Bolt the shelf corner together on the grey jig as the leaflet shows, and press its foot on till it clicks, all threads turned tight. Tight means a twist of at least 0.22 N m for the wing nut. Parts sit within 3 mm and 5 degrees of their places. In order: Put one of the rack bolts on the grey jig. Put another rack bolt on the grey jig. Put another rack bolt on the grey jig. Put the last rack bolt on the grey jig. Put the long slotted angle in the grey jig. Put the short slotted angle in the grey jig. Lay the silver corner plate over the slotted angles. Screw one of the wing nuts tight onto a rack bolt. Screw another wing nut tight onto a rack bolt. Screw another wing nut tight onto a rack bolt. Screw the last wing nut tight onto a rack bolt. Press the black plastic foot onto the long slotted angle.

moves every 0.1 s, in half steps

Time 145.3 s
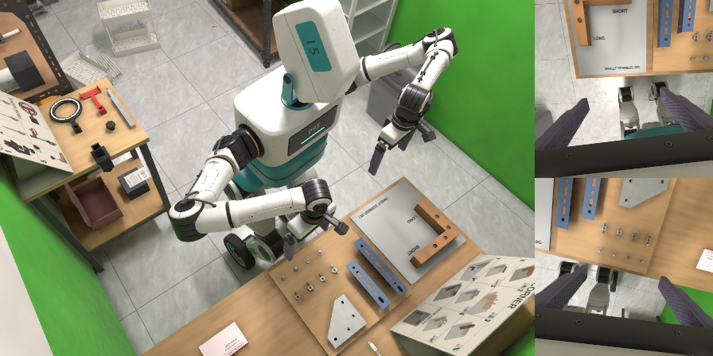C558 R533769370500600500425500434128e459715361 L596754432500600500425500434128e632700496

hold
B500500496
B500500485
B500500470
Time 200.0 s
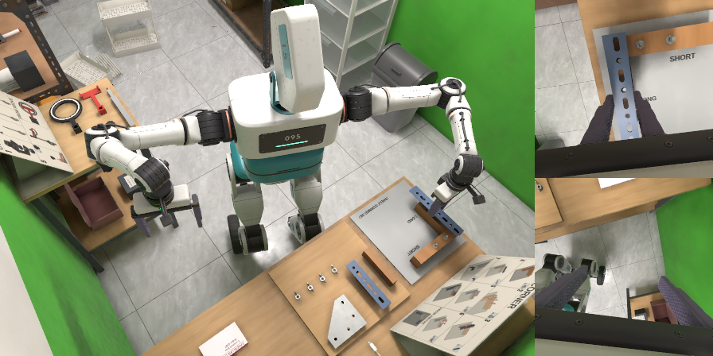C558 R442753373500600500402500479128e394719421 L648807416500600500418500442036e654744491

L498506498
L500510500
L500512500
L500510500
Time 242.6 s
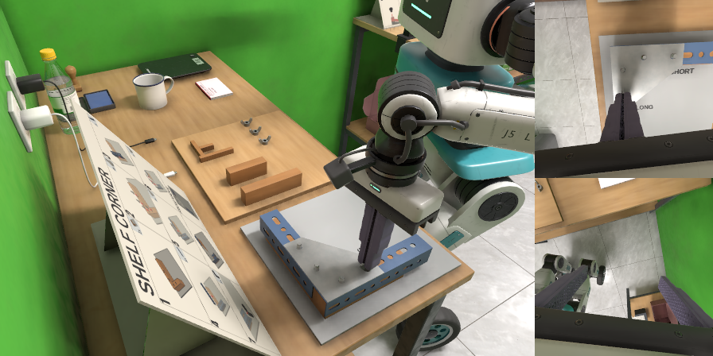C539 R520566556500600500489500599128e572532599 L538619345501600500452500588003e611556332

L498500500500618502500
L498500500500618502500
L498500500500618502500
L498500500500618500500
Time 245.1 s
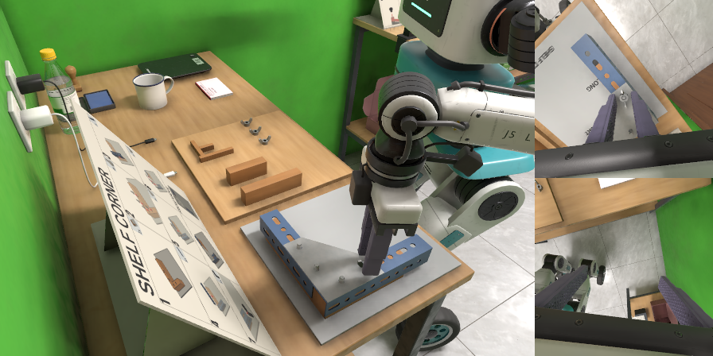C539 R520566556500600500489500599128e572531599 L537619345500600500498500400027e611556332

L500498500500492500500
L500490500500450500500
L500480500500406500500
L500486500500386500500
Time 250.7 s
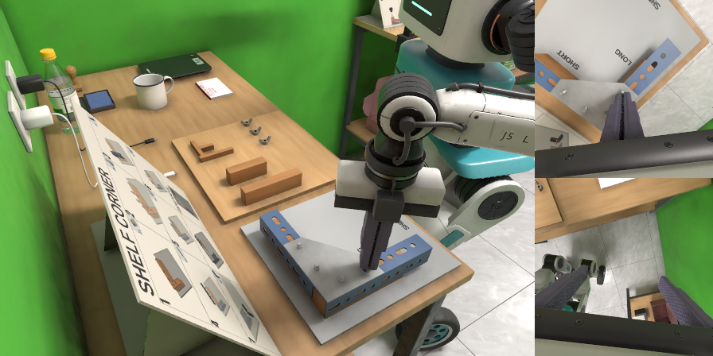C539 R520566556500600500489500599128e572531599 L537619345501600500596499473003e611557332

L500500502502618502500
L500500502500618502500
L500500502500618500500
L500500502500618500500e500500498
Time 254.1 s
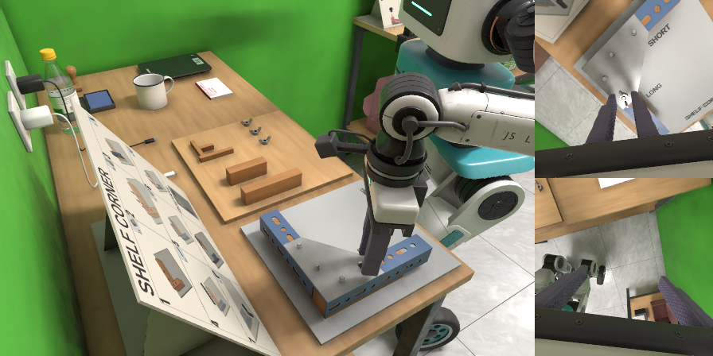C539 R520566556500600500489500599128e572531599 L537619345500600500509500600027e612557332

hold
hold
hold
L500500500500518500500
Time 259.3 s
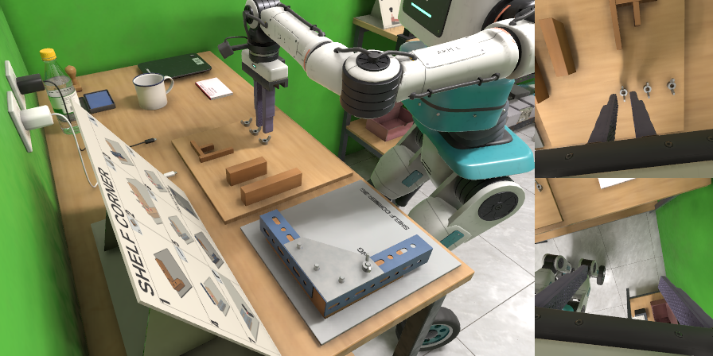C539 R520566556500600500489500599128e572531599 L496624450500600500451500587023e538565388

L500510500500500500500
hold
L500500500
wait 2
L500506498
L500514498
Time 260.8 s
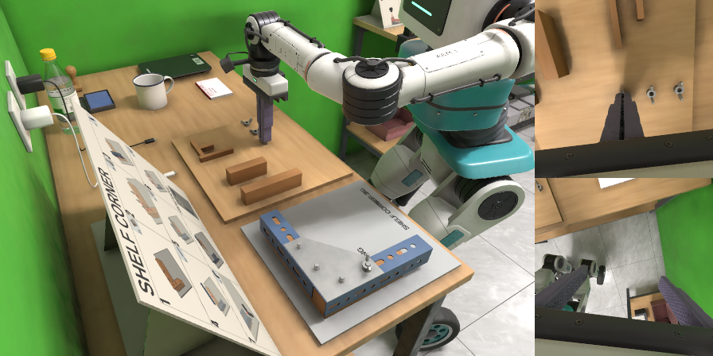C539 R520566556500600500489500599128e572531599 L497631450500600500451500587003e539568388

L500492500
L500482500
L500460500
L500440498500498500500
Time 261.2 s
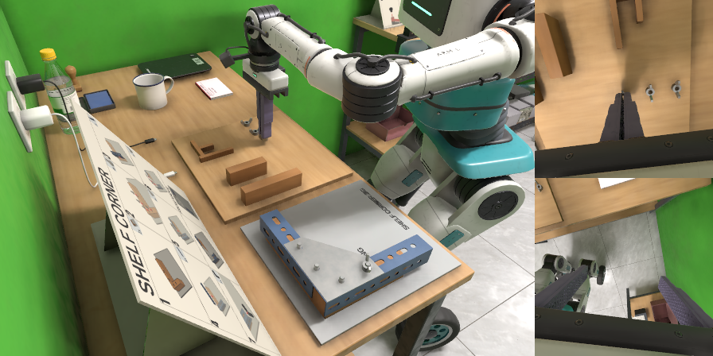C539 R520566556500600500489500599128e572531599 L497627450500600500451500587003e538566388

L505430485500492500500
L509434467500484500500
L514452442500470500500
L520472421500458498500e527478431
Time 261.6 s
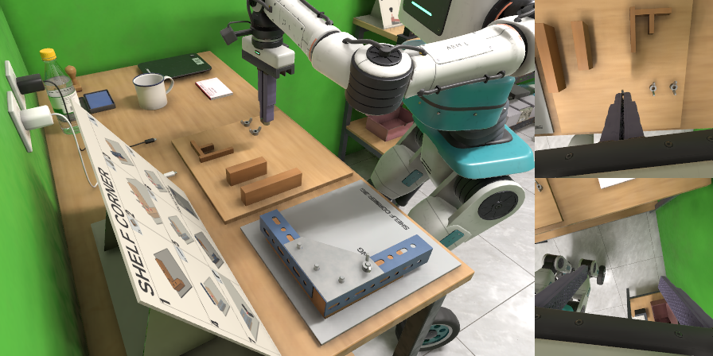C539 R520566556500600500489500599128e572531599 L498613443499600500440499580003e540561382

L526488405500450498500e538474418
L527496397500446498500e551486408
L529502392500444498500e555500416
L529500392500442498500e560504423
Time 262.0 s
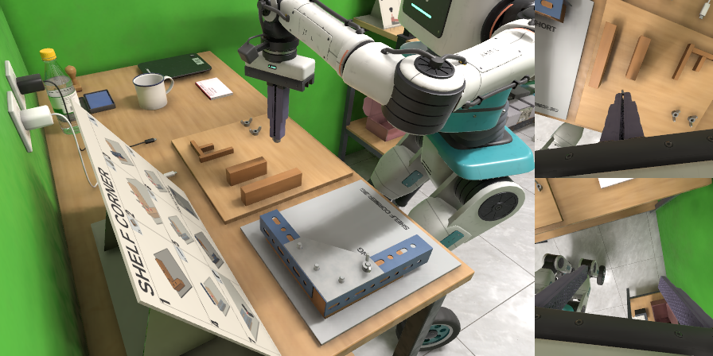C539 R520566556500600500489500599128e572532599 L504612421500600500413500550003e551558362

L529498394500442498500e567500427
L529502392500444498500
L527502393498444498500
L527500393498444500500
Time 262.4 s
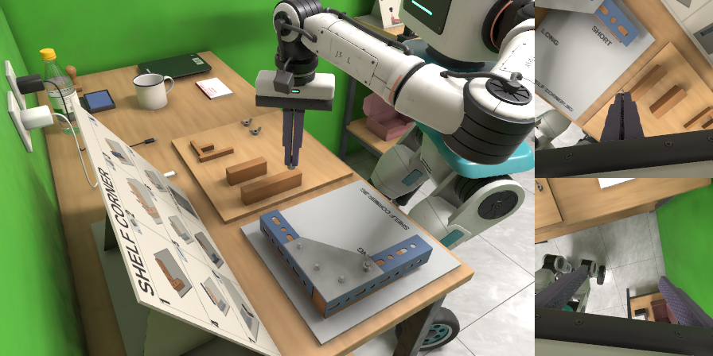C539 R520566556500600500489500599128e572531599 L511612397500600500400500508003e566558348

L529498394500444500500
L529500394500444498500
L527500393498444498500
L527500393498444500500
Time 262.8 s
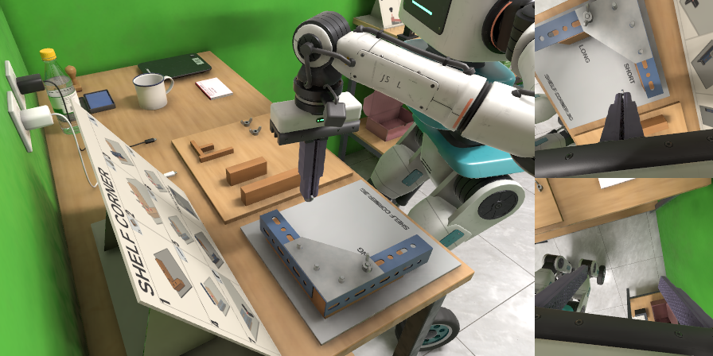C539 R520566556500600500489500599128e572531599 L517612374500600500406500465003e582558338

L529500392500442500500
L529500394500444500500
L526504399498446500500
L524508407498450498500
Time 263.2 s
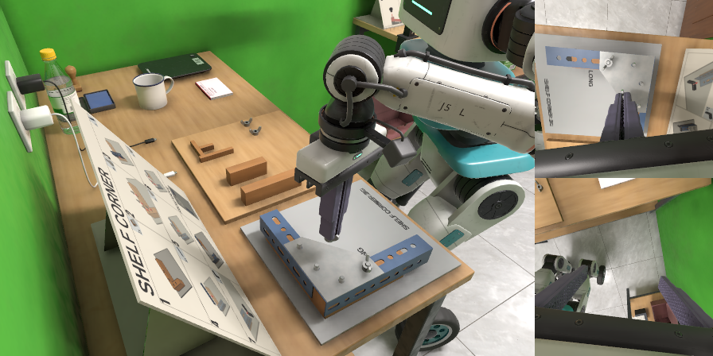C539 R520566556500600500489500599128e572531599 L524612350500600501430500429003e596557334

L518512426498462498500
L513516450498474500500
L507518475498486500500
L503514490
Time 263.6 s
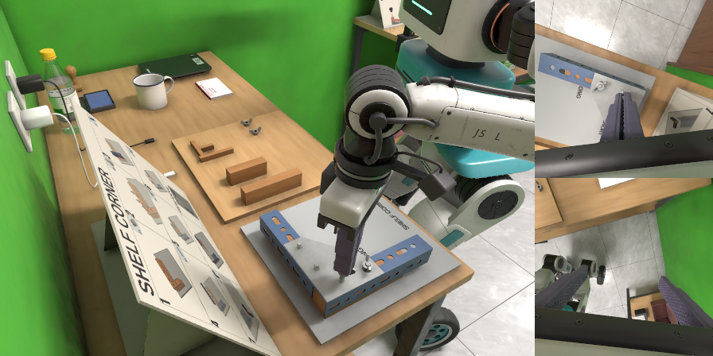C539 R520566556500600500489500599128e572531599 L527615339500600500447500415003e601557333

L500508498
hold
hold
hold
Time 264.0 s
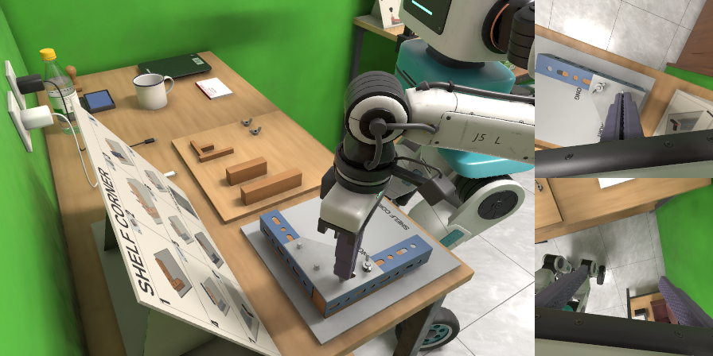C539 R520566556500600500489500599128e572531599 L527616338500600500447500415003e601557333

L498502502500476500500
L498502502500456500500
L498506502500470500500
L500510502500490502500
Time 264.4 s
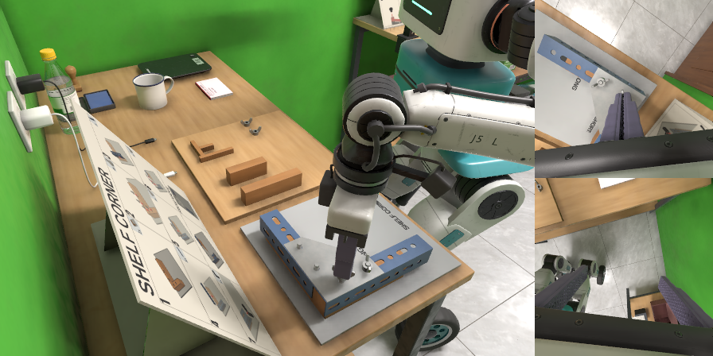C539 R520566556500600500489500599128e572531599 L526617339500600500466500406003e601557333

L500512500
L500510500500508500500
L500506500500546500500
L500504500500588500500
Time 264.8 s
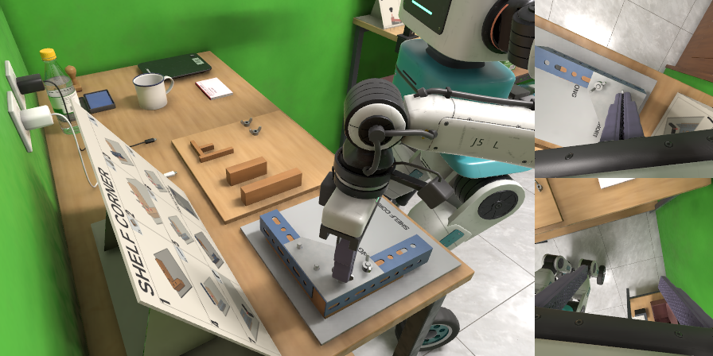C539 R520566556500600500489500599128e572531599 L526619339499600500445499417003e601557333

L500504500500608498500
L500504500500612498500e496496498
L500504500500612500500
L500504500500612500500
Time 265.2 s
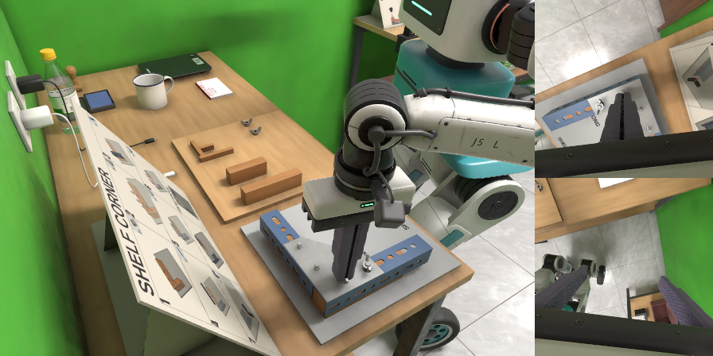C539 R520566556500600500489500599128e572531599 L527619339500600500401500485003e601557333

L500504500500612500500
L500504500500612500500
L498504500500612500500
L498504500500612500500
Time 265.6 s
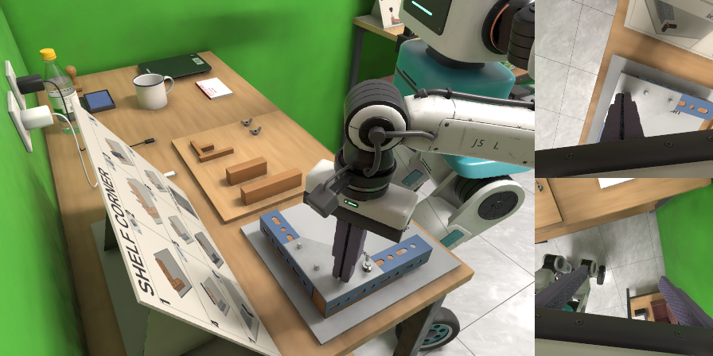C539 R520566556500600500489500599128e572531599 L527619339500600500423500563003e601557333

L498504500500612500500
L498504500500612500500e498496498
L498504500500612500500
L498504500500612502500
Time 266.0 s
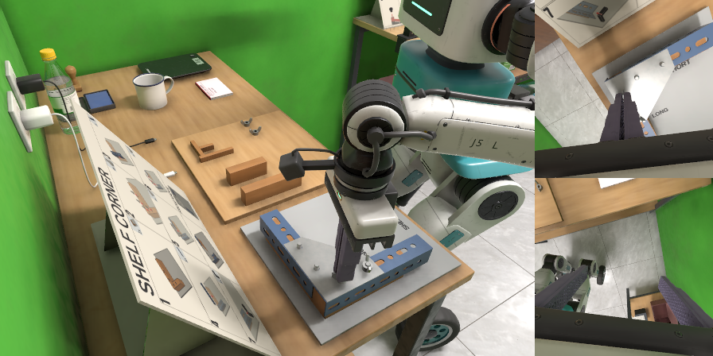C539 R520566556500600500489500599128e572531599 L527619339501600500495500600003e601557333

L498504500500612502500
L498504502500612502500
L496504502500612500500
L496504502500612500500
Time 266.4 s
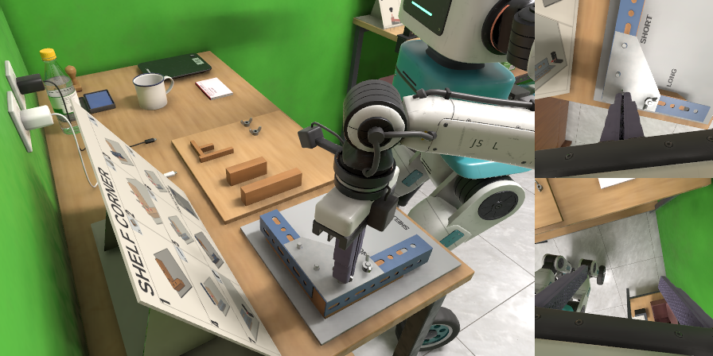C539 R520566556500600500489500599128e572531599 L527619338501600500571500571003e601557333

L498504502500612500500
L498504502502612502500e504494498
L498504502502612502500
L498504502502612500500
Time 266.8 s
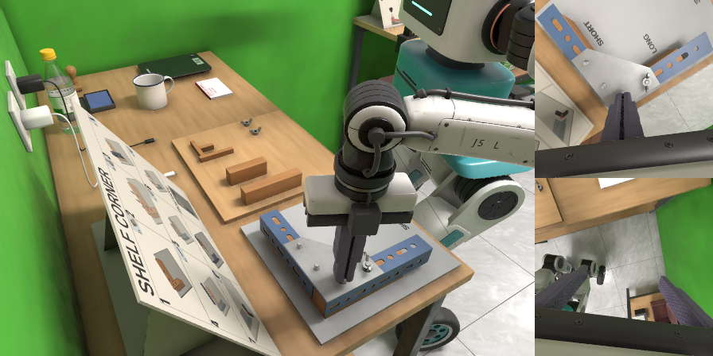C539 R520566556500600500489500599128e572531599 L527619338500600500600500495003e601557333

L498504504500612500500
L498504504500612500500
L500504504502612500500
L500504502502612500500
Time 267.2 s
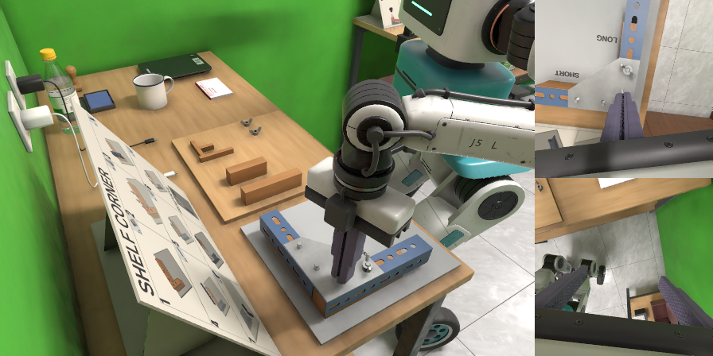C539 R520566556500600500489500599128e572531599 L526619339500600499563500423003e601557333

L500504502502614500500
L500504502502606500500
L500504502500566500500
hold
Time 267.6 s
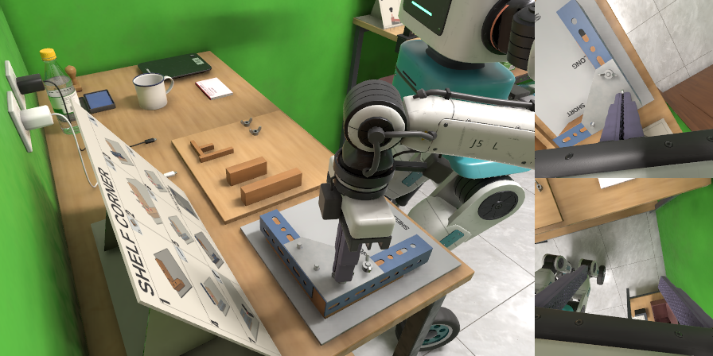C539 R520566556500600500489500599128e572531599 L526619339500600499508500400003e601558333

hold
hold
L500504502502502498524
hold
hold
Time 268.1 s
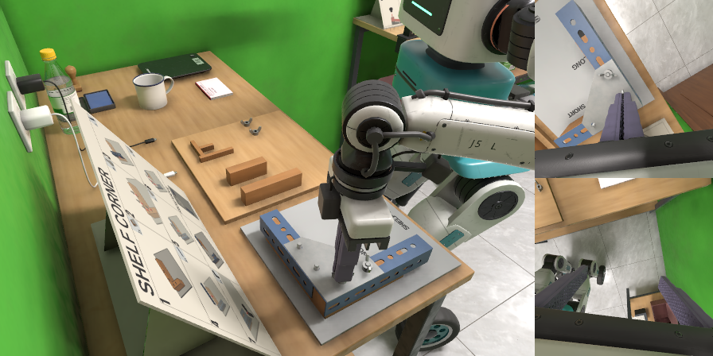C539 R520566556500600500489500599128e572531599 L526619339500600500507500400003e601558333

hold
hold
hold
L500492500500474500500e502492498
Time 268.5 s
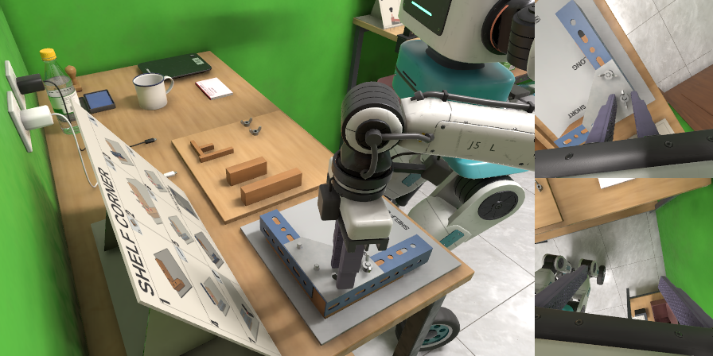C539 R520566556500600500489500599128e572531599 L526619339500600500507500400027e601558333

L502478498500426500500e504488498
L502476498500392500500
L502488500500384500500
L500498500500382500500
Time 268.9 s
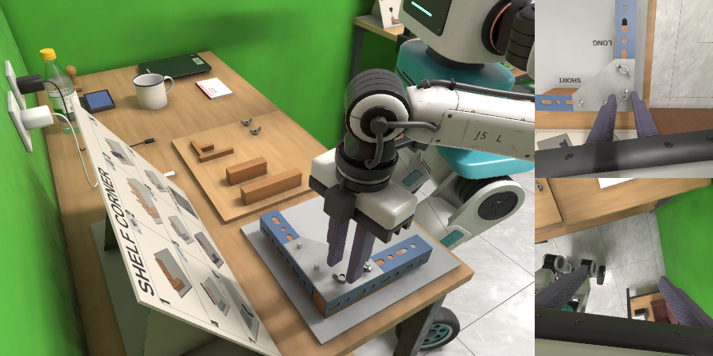C539 R520566556500600500489500599128e572531599 L527616339500600500570500429027e601556333

L500502500500382500500
L500500500500382500500
L500500500500382500500
L500500500500382498500
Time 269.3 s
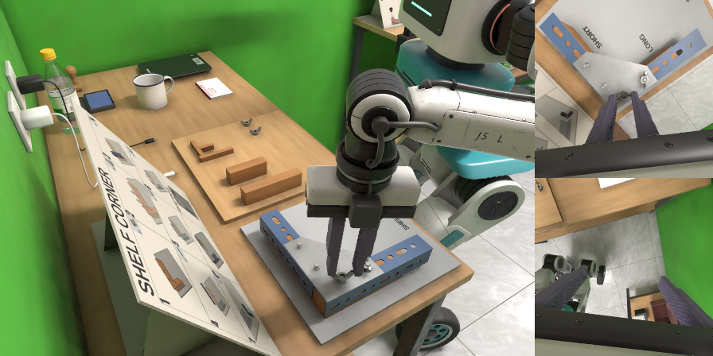C539 R520566556500600500489500599128e572531599 L527616339500600500599500510027e602557333

L500500500500382498500
L500500500500384500500e500496498
L500500500500384500500
L500500500500382500500
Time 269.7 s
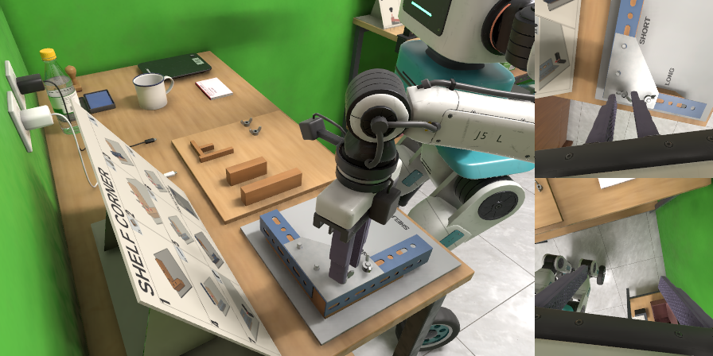C539 R520566556500600500489500599128e572531599 L527616339500600500555500584027e601556333

L500500500500382500500
L500500500500382500500
L500500500500382500500
L500500502500382500500e500496498
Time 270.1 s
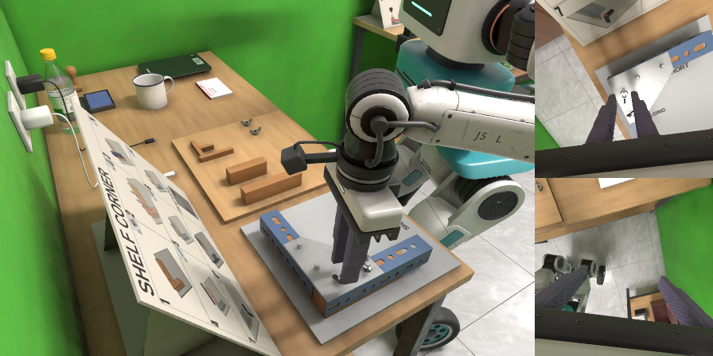C539 R520566556500600500489500599128e572531599 L527616338500600500468500595027e601557333

L500500502500382500500
L500500500500382500500
L500500500502384500500
L500500500502384500500
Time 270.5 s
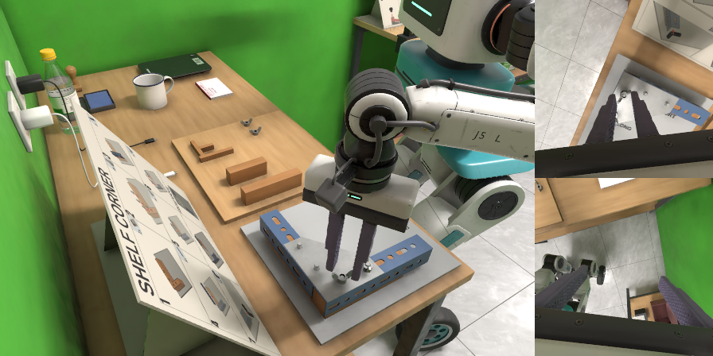C539 R520566556500600500489500599128e572531599 L527616339500600500406500535027e601557333

L500500500500382500500
L498500500500382500500
L500500500500382500500e502496498
L500502500500382500500
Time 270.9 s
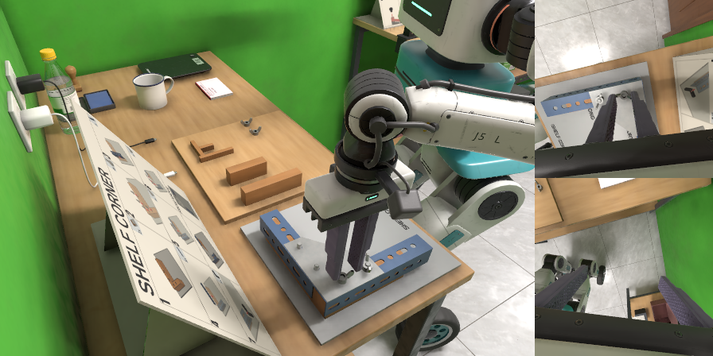C539 R520566556500600500489500599128e572531599 L527616339500600500414501448027e601557333

L500504500500382500500
L500510500500410500500
L500516500500458500500
L500514500500490500473
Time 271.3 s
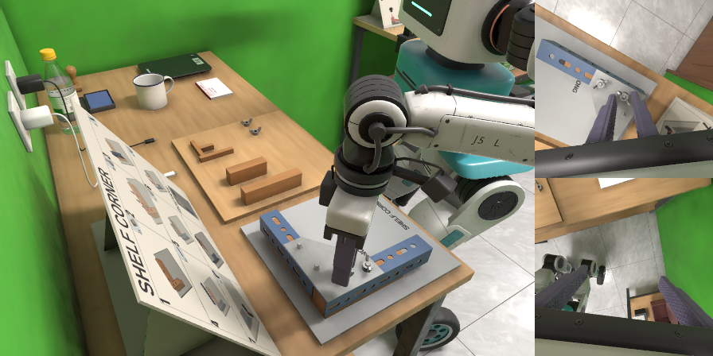C539 R520566556500600500489500599128e572531599 L527618339500600500461501408027e601557333

hold
hold
hold
hold
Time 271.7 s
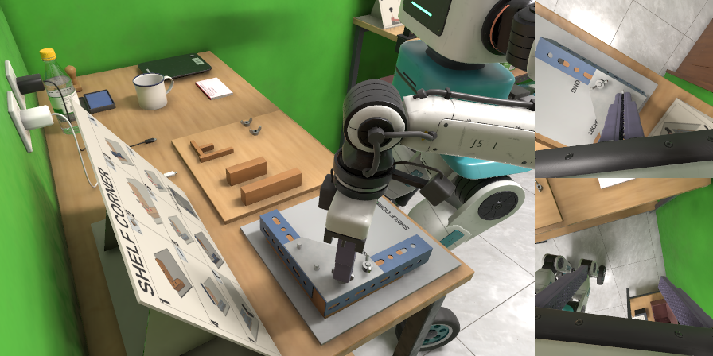C539 R520566556500600500489500599128e572531599 L527619339500600500462500408003e601557333

hold
L500500500500526500500
L500500500500574500500
L500500500500606500500
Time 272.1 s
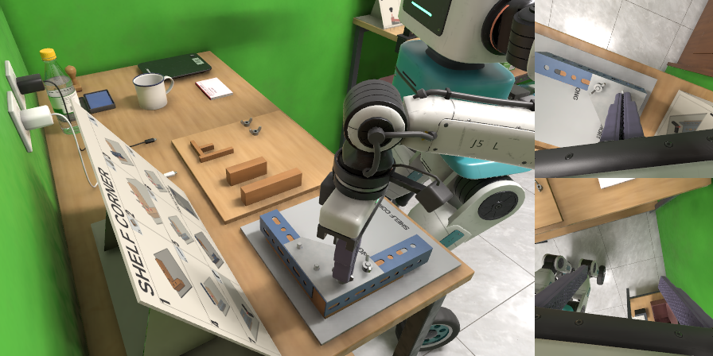C539 R520566556500600500489500599128e572531599 L527619339500600500439500421003e601557333

L500500500500616500500
L500500500500618500500e502494498
L500500500500618500500
L500500500500618500500
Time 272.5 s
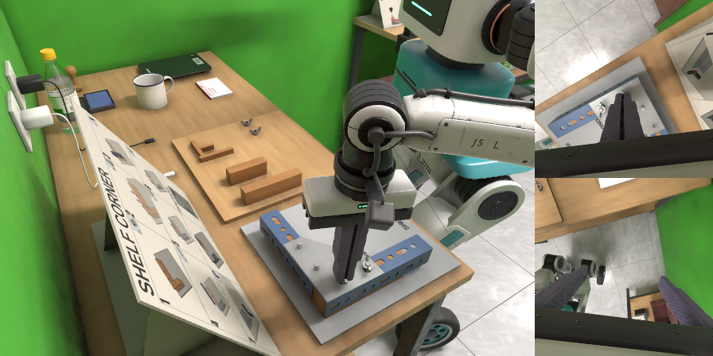C539 R520566556500600500489500599128e572531599 L527619339500600500400500497003e601557333

L500500500500618500500
L500500500500618500500
L500500500500618500500
L500500500500618500500
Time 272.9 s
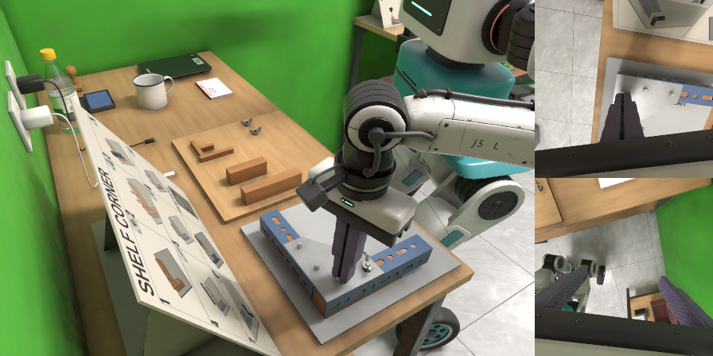C539 R520566556500600500489500599128e572531599 L527619339500600500435500576003e601557333

L500500500500618500500
L500500500500618500500e500494498
L500500500500618500500
L500500500500618500500
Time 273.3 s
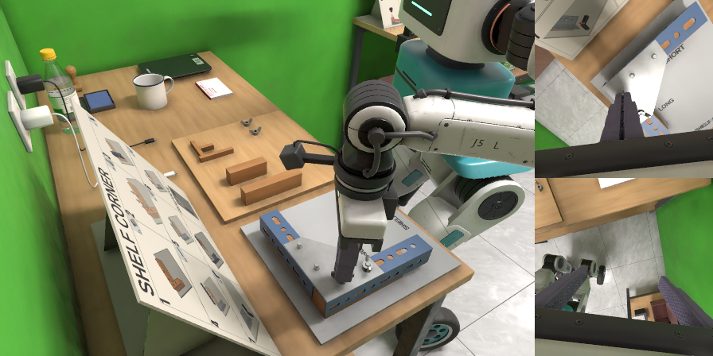C539 R520566556500600500489500599128e572531599 L527619339500600500519500598003e601557333

L500500500500618500500
L500500500500618500500
L500500500500618500500
L500500500500618500500
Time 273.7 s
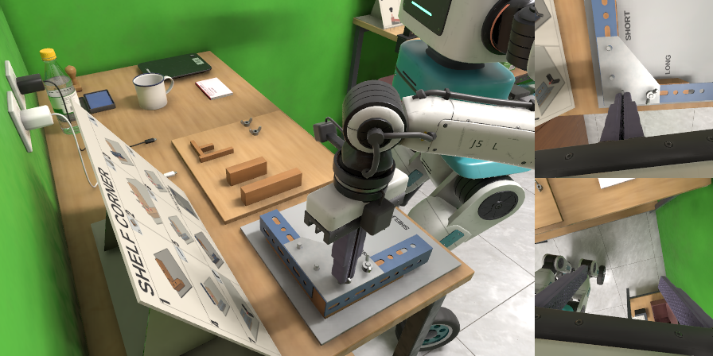C539 R520566556500600500489500599128e572531599 L527619339500600500589499546003e601557333

L500500500500618502500
L500500500500616502500
L500500500500616500500e500494498
L500500500500618500500
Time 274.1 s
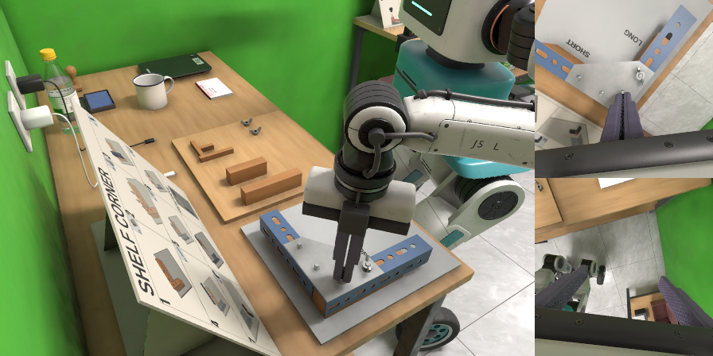C539 R520566556500600500489500599128e572531599 L527619339500600500592500461003e601557333

L500500500500618500500
L500500500500618500500
L500500500500618500500
L500500500500592500500
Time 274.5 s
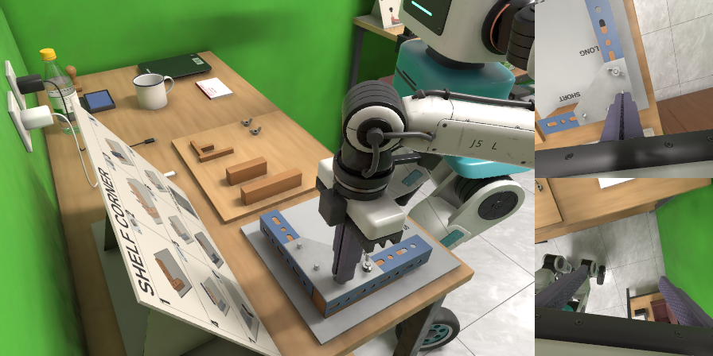C539 R520566556500600500489500599128e572531599 L527619339500600500527500404003e601557333

L500500500500544500500
hold
hold
L500500500500500500524
hold
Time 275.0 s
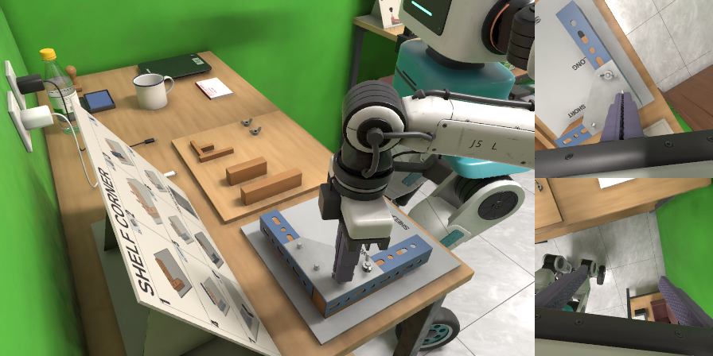C539 R520566556500600500489500599128e572531599 L527619339500600500507500400003e601557333

hold
hold
hold
hold
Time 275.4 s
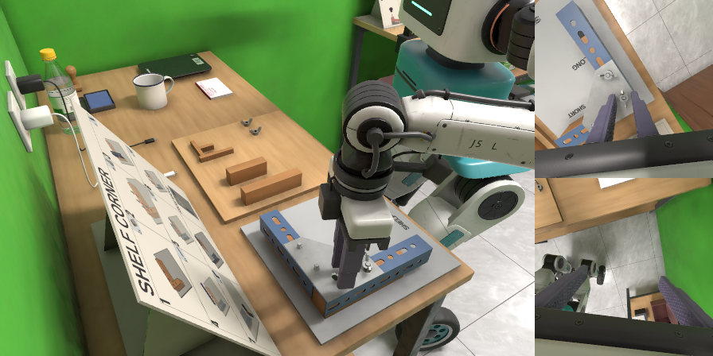C539 R520566556500600500489500599128e572531599 L527619339500600500507500400027e601557333

L500498500500492500500
L500488500500450500500
L500480500500406500500
L500486500500386500500
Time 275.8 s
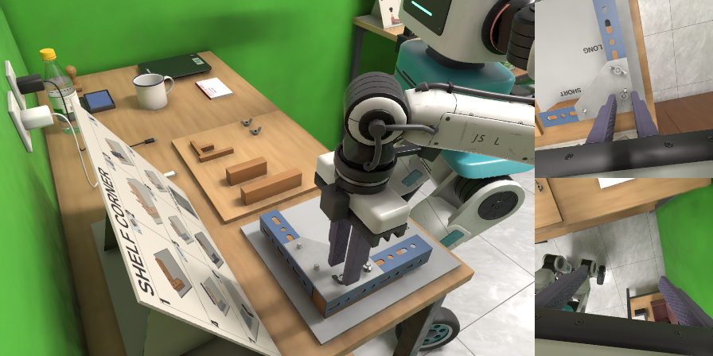C539 R520566556500600500489500599128e572531599 L527616339500600500553500415027e601557333

L502496500500382500500e502494498
L500500500500382500500
L500500500500384500500
L500502500500384500500
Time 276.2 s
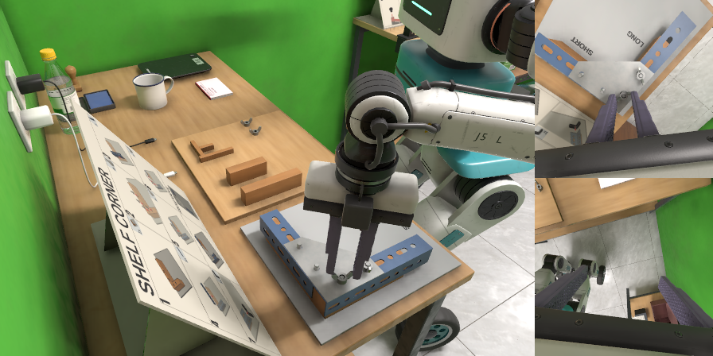C539 R520566556500600500489500599128e572531599 L527616339500600500599500487027e601556333

L500500500500382500500
L500500500500382500500
L500500500500382498500
L500500500500382498500e498496498
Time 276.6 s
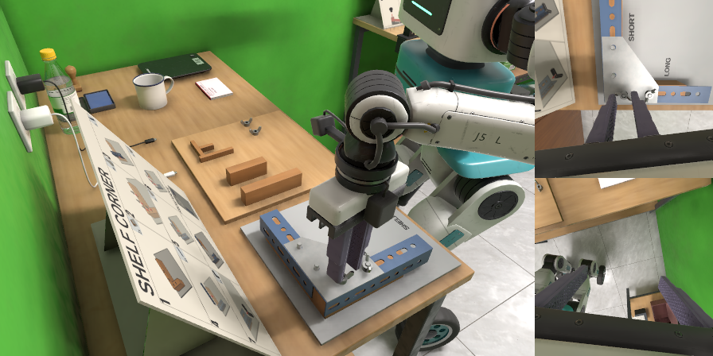C539 R520566556500600500489500599128e572531599 L527616339500600500572500570027e601557333

L500500500500382500500
L500498500500382500500
L502500500500382500500
L500502500500382500500
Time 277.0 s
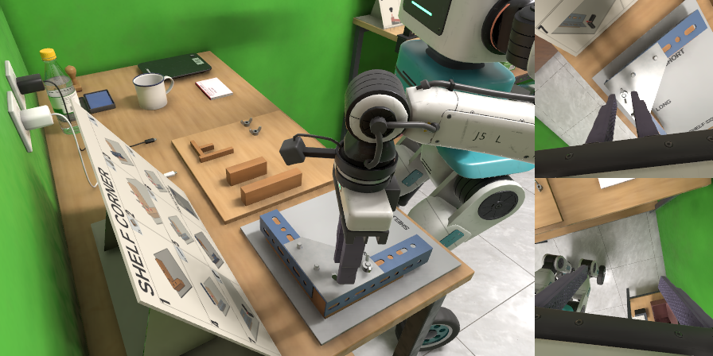C539 R520566556500600500489500599128e572531599 L527616338500600500490500599027e601557333

L500500500500384500500
L500500500500384500500
L500500500500382500500
L500500502502382500500e500494498
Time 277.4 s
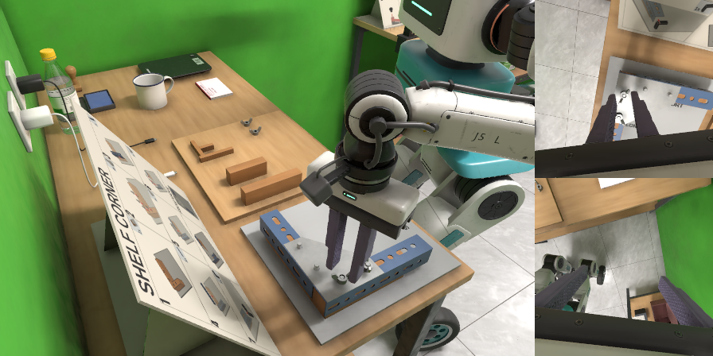C539 R520566556500600500489500599128e572531599 L527616339500600500416500555027e601557333

L500500500500382500500
L500500500500382500500
L500500500500382500500
L500500500500382502500
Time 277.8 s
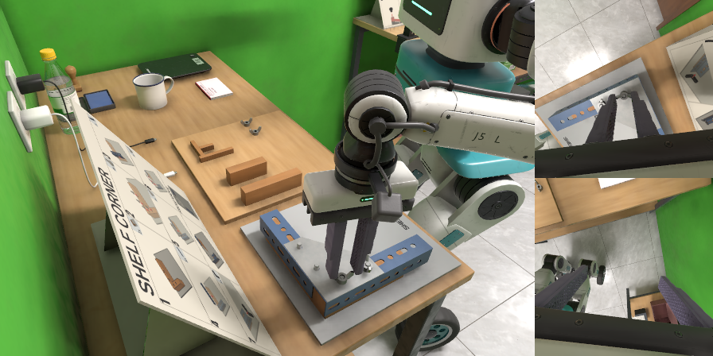C539 R520566556500600500489500599128e572531599 L527616339500600500405500469027e601557333

L500500500500382500500
L500502500500382500500
L498506500500392500500
L500512500500432500500
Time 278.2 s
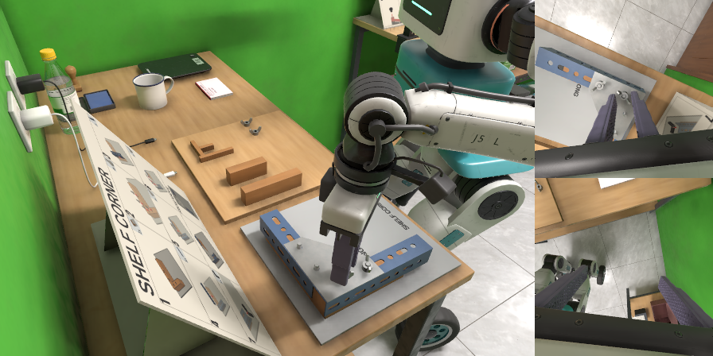C539 R520566556500600500489500599128e572531599 L527617339500600500458500409027e601557333

L500516500500476500473
L502512500
L500504500
hold
